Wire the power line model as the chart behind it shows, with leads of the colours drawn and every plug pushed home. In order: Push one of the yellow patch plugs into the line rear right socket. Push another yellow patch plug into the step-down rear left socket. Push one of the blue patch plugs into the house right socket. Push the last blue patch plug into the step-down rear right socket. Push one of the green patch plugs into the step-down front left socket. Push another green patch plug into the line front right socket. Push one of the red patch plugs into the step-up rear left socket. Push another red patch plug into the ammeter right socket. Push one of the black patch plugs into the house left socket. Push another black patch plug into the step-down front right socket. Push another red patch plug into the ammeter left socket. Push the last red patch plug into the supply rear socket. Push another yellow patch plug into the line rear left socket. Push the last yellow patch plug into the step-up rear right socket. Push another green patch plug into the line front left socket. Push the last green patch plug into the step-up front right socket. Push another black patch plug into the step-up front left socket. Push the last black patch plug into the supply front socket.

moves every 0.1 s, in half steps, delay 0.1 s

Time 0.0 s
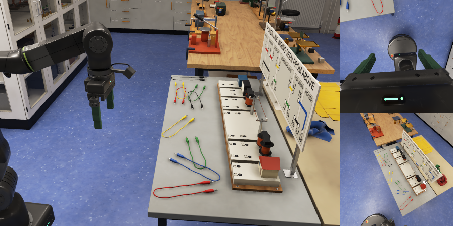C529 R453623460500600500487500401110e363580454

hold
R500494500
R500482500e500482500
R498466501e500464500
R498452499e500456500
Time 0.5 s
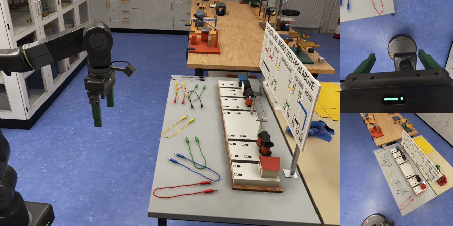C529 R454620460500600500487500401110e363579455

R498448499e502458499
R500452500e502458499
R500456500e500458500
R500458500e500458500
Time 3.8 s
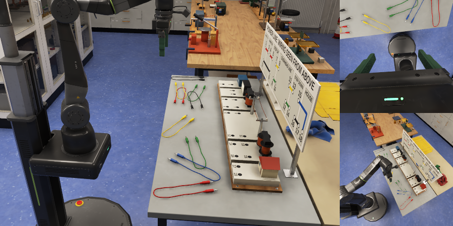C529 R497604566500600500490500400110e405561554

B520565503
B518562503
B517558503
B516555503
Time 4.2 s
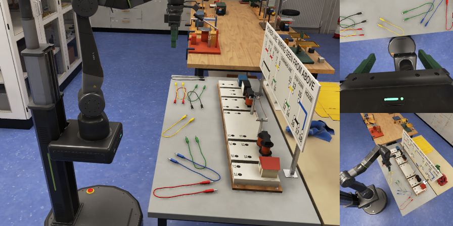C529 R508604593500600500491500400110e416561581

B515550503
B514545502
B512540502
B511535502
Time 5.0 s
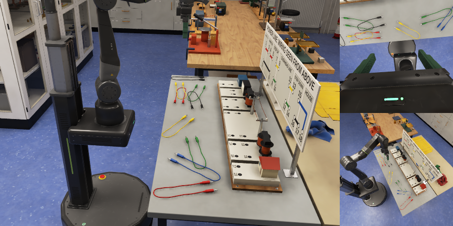C529 R521604627500600500492500400110e430561616

hold
hold
hold
hold
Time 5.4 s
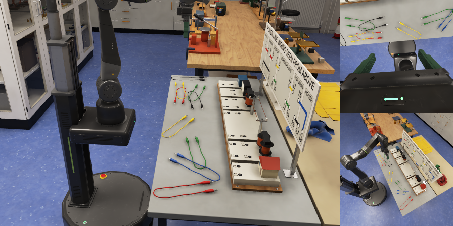C529 R521604627500600500492500400110e431561617

hold
R499520498507506502460
R499542496515512502460
R498566494524522504460
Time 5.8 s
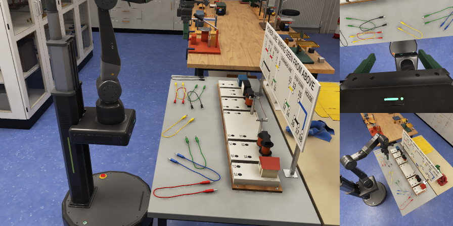C529 R521608627499600505488505401110e430561617

R497584497531530506500
R499596496536536509500
R498598494538540510500
R500596494536544510500
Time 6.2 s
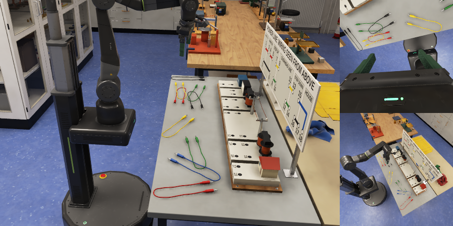C529 R521625627498596527467525409109e430561616

R501592496534546511460
R499586496532548512460
R499584496530548512470
R501582496529548515500
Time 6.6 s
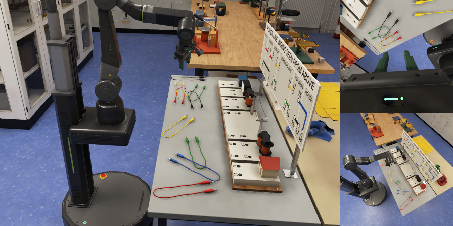C529 R521645626504586551436541435031e433561616

R501580496528548517500
R503578495526548518500
R501576496524550518500
R501576496522550519500
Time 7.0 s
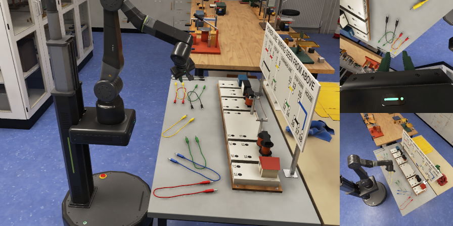C529 R522664625516574565412540476030e443562613

R501576496523550521500
R502576493521550521500
R504576493519550522500
R502576493517550524500
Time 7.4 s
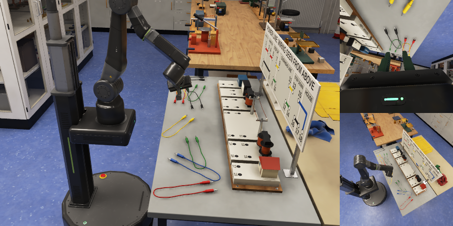C529 R522679624528568568405529511030e452564609

R502576493517548524500
R500570494515544523500
R500564494510538522500
R501550496507530517500
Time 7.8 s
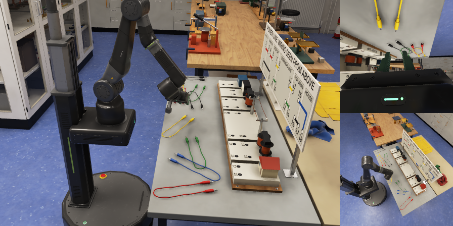C529 R523696622540566564413507548030e468570602

R501538498504524513500
R499520498502514508500
hold
R498500501
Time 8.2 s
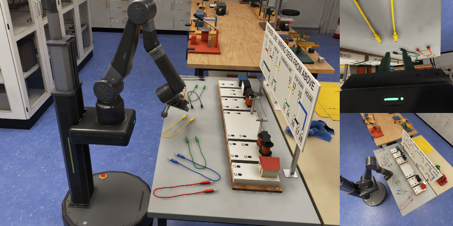C529 R523701621543567561418500558030e472572600

R498500501
R498504501
R498522501
R498544501
R498550499
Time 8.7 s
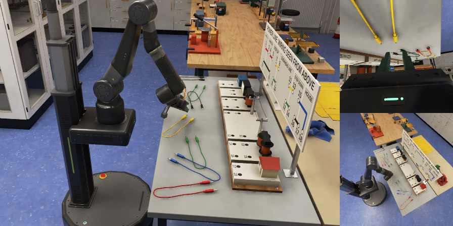C529 R523705622543567561418500558030e477575598

R498544499
R498530501
R498518501
R498508501
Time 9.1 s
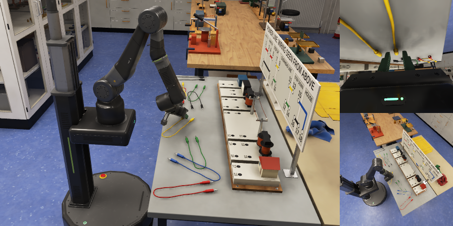C529 R523713621543567561418500558030e484580594

hold
hold
R498500501500500500470
hold
hold
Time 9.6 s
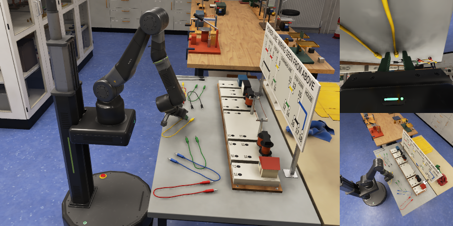C529 R523714621543567561418500558030e485581594

hold
hold
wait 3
R501478502
R499454498498498499500
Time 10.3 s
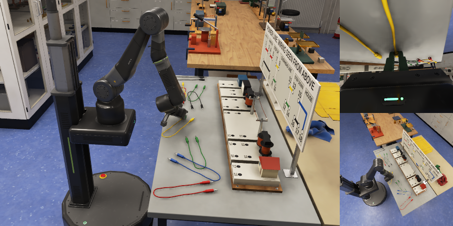C529 R523714621543567561418500558010e484580594

R494424487492488494500
R490402474487480489500
R485390454478476488500
R479388440470476490500
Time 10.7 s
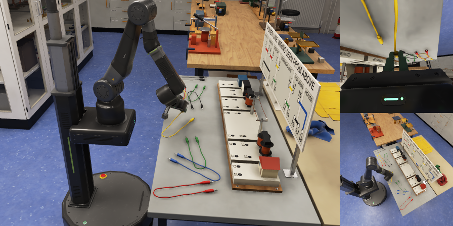C529 R522696617541569560413508549010e462568603

R477386434462476492500
R479386435459474493500
R485384442453474495500
R491380448448474498500
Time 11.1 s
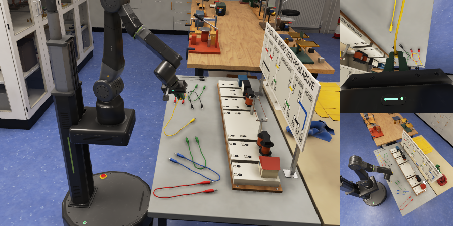C529 R518675605536580549408523531010e440562611

R501374460445474497500
R513372471445474497500
R522372483445478497500
R532378495447480496500
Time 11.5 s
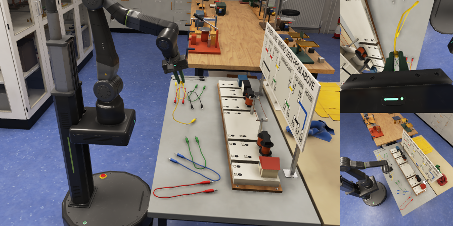C529 R518645595531594517405531499011e417562618

R533394505455484494500
R534410509461488494500
R534414511465492493500
R534410515464494491500
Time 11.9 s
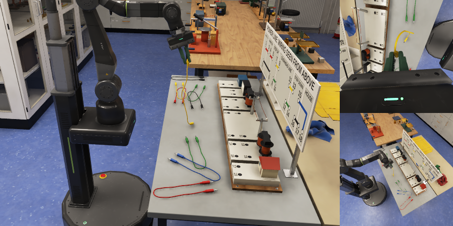C529 R524626596533594492407531480011e414562616

R529398523459496489500
R518400528457496487500
R483458536456492498500
R452528537458488512500
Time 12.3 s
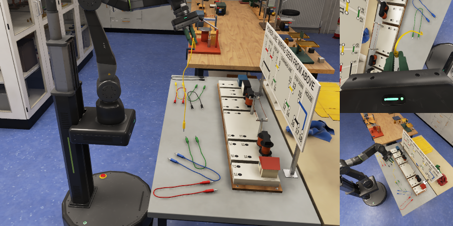C529 R529605600540586467410530468011e415562613

R448564529462486519500
R464568521468488519500
R486570510476492524500
R504574501482494526500
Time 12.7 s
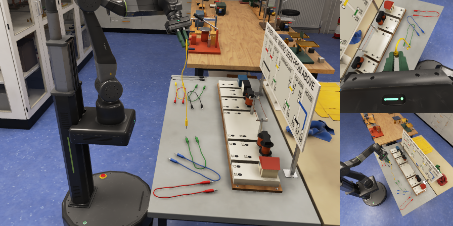C529 R520614607535577447411510455011e413562610

R522574490494492529500
R536570479502490530500
R555570468513486532500
R573572458521480529500
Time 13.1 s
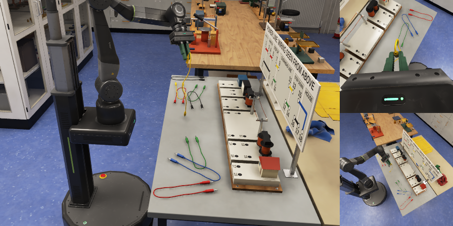C529 R524629605522580444415488449011e425561616

R585568447527474523500
R589560441532468516500
R587554442531462506500
R583550447529458498500
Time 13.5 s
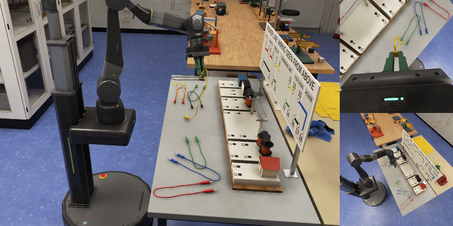C529 R541644595515592464428485432011e445563619

R579546450524456491500
R576544451521456486500
R572542454517456479500
R570540455512456476500
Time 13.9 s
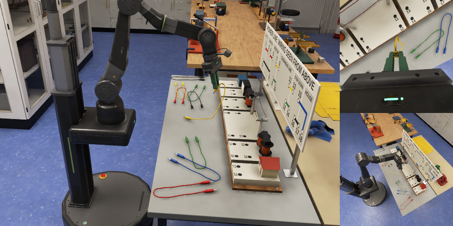C529 R559655583526596488453502412011e460566614

R571540457506458471500
R571542457501462468500
R569542457495464468500
R569546457491466467500
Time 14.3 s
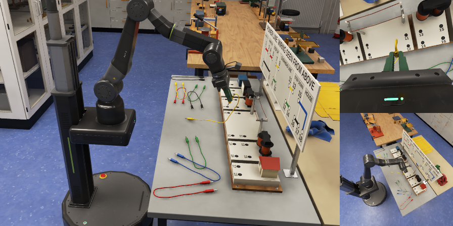C529 R574665574545589504483513402011e471571606

R568558460489472468500
R559572465487476470500
R540578478488480479500
R520576490487486485500
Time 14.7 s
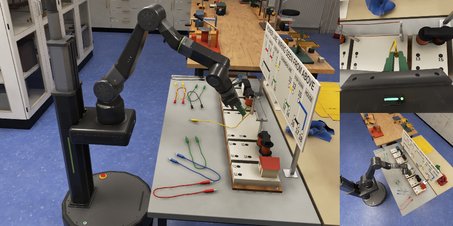C529 R589680564563577509509505401011e487582595

R506562500
R501548502
R499526502
hold
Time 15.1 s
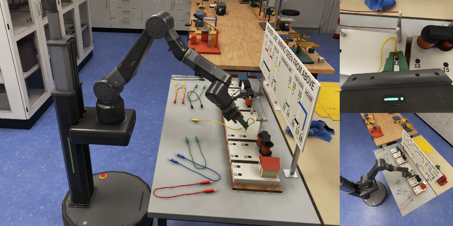C529 R591692563566574509513500401011e491585593

hold
hold
hold
hold
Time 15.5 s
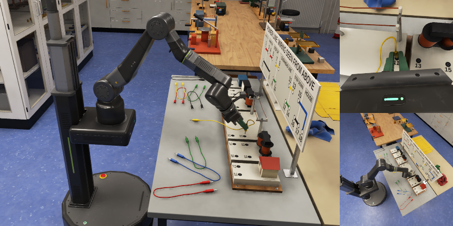C529 R591693563566574509513500401011e492586593

R497496503
hold
hold
hold
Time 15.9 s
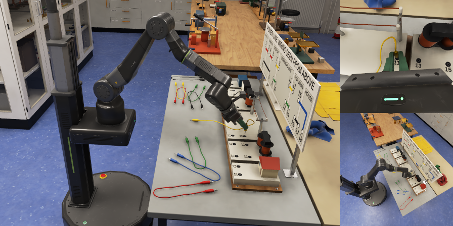C529 R591693564566574509513500401011e492586593

hold
hold
R498506501
R498512501
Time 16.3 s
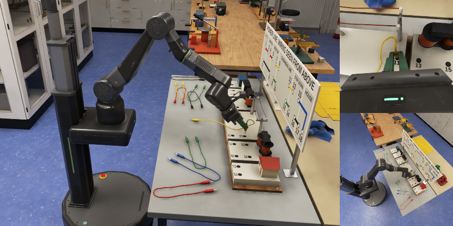C529 R591693564566574509513500401011e492586593

R500514500
R498510501
R498508501
R498506501
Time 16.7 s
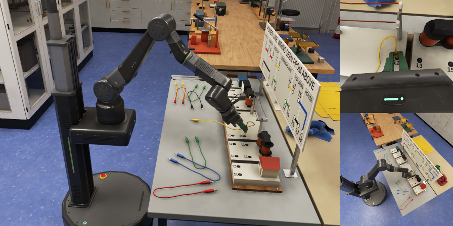C529 R591696564566574509513500401011e493587592

R498508501
R498510501
R498512501
R498514501
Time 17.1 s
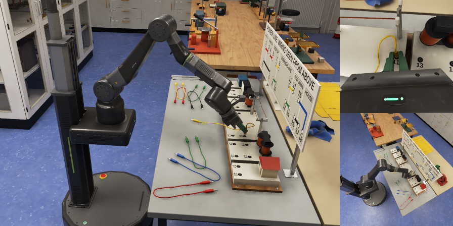C529 R591698563567574509513500401011e494588592

R498518501499498502500
R499518502
R499522502499500502500
R498526501
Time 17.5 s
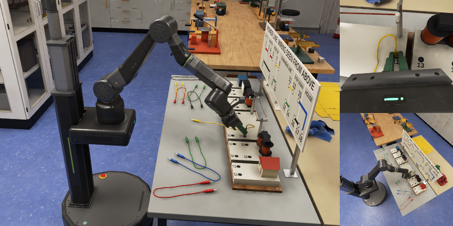C529 R591700563567574509514500401011e495589591

R498524501
hold
hold
R498508501
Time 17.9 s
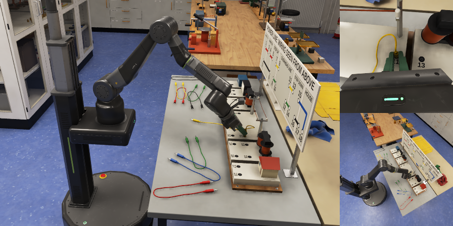C529 R591701563567574509514499401011e496590591

R498500501500500506519
R498498501
hold
R498498501500500500500
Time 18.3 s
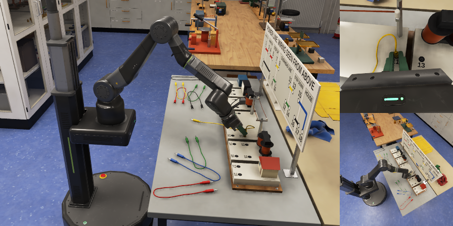C529 R591701563565575509514500401025e496590591

hold
hold
R496494501
R488478501499502498500
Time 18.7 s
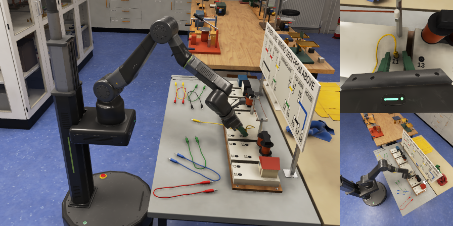C529 R591701563565575509514500401030e495589591

R478456502
R460432512498502499500
R441422527500500500500
R423432559511500509500
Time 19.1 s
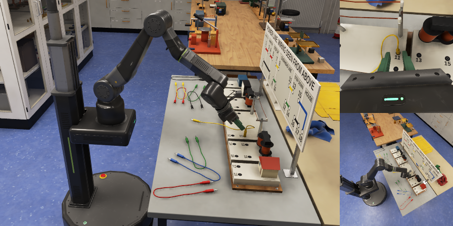C529 R585690565566575508512499401030e489584594

R412454583523500521500
R410476592530502533500
R415492589537504543500
R425502580538506552500
